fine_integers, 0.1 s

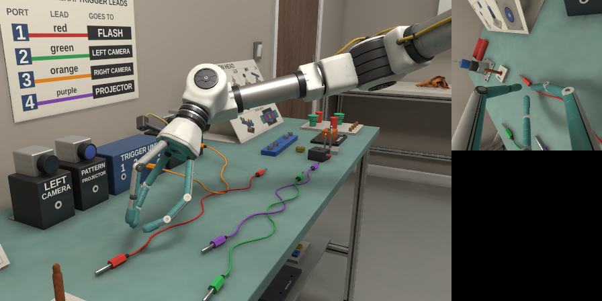R 529 202 59, -13 68 -72, 13 -71 -70, 23, tips 0 -19 198, 15 9 198, -15 8 198. Base. Camera -27 539 371, 68 -67 -28, -70 -71 0
52926,20178,5899,-23640,-2179,928,2300,0,-1927,19816,1490,868,19797,-1499,841,19821,0,0,0

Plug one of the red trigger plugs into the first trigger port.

52489,23074,3111,-23617,-1975,781,0,0,-627,19516,90,68,19297,1,41,19321,0,3,3
